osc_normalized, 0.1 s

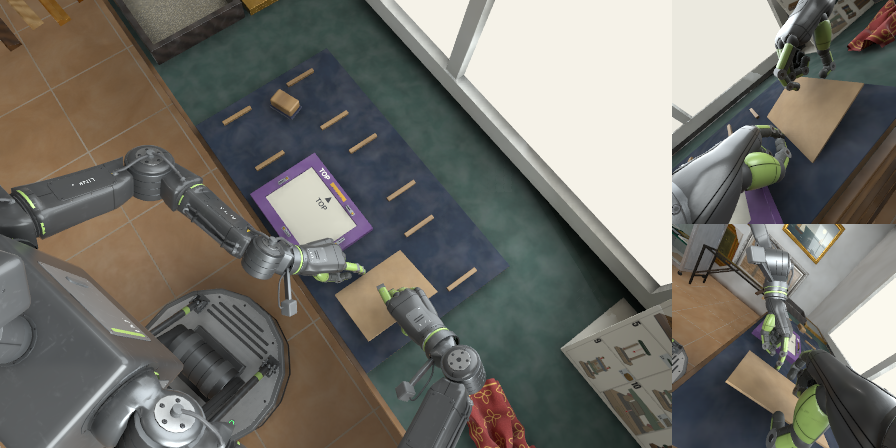R 430 -360 65, 11 28 -95, 25 92 30, 31, tips 17 15 107, 16 78 108, 6 44 74, -10 40 66, -21 39 60. L 413 -215 16, 3 -16 -99, -83 54 -11, 0, tips 33 -78 94, 28 -110 121, 5 -40 64, -10 -38 58, -22 -38 54. Base. Camera 259 -359 1042, 23 20 -95, 64 -77 -1

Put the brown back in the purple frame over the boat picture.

[0.006, 0.026, 0.056, 0.024, -0.031, -0.010, 0.40, 0.000, 0.000, 0.000, 0.000, 0.000, 0.000, 0.000, 0.000, 0.000, 0.000, 0.000, 0.000, 0.000, 0.000, 0.000, 0.000, 0.000, 0.000, 0.000, 0.000, 0.000, 1.00, 0.000, 0.000, 0.000, 0.007, 0.002, 0.006, 0.000, 0.000, 0.000, 0.000, 0.000, 0.000, 0.000, 0.000, 0.000, 0.000, 0.000, 0.000]
